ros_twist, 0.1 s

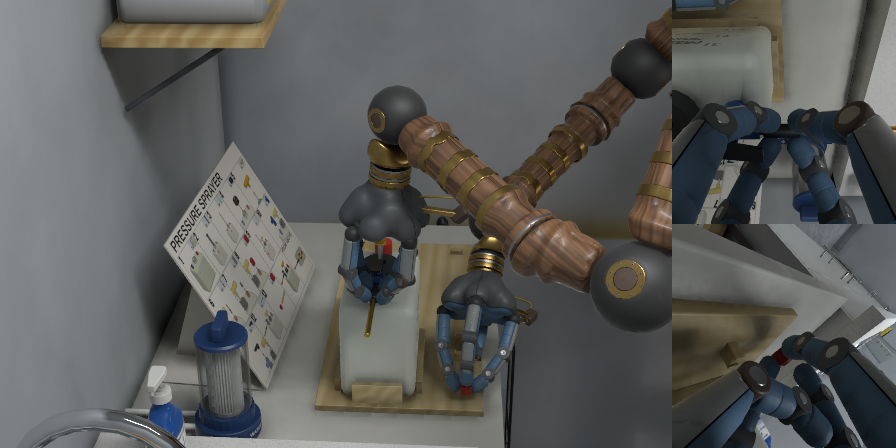R 418 311 46, -21 75 -63, -17 61 78, 0, tips 0 34 121, 12 -1 181, 0 27 179, -19 0 184. L 532 409 234, 12 4 -99, -93 36 -9, 17, tips 0 18 178, 18 0 178, -1 -18 178, -19 -1 178. Base. Camera -191 1672 1084, 47 -76 -45, -86 -52 -3

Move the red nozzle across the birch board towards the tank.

right_twist: {linear: {x: -0.007, y: 0.002, z: -0.007}, angular: {x: -0.01, y: 0.03, z: 0.05}}
right_gripper: {position: 0.000}
right_thumb: {thumb_x: 0.000, thumb_y: 0.000, thumb_z: 0.000}
right_index: {index_x: 0.000, index_y: 0.000, index_z: 0.000}
right_middle: {middle_x: 0.000, middle_y: 0.000, middle_z: 0.000}
right_ring: {ring_x: 0.000, ring_y: 0.000, ring_z: 0.000}
left_twist: {linear: {x: 0.000, y: 0.000, z: 0.000}, angular: {x: 0.00, y: 0.00, z: 0.00}}
left_gripper: {position: 0.002}
left_thumb: {thumb_x: 0.000, thumb_y: 0.000, thumb_z: 0.000}
left_index: {index_x: 0.000, index_y: 0.000, index_z: 0.000}
left_middle: {middle_x: 0.000, middle_y: 0.000, middle_z: 0.000}
left_ring: {ring_x: 0.000, ring_y: 0.000, ring_z: 0.000}
cmd_vel: {linear: {x: 0.000, y: 0.000}, angular: {z: 0.00}}
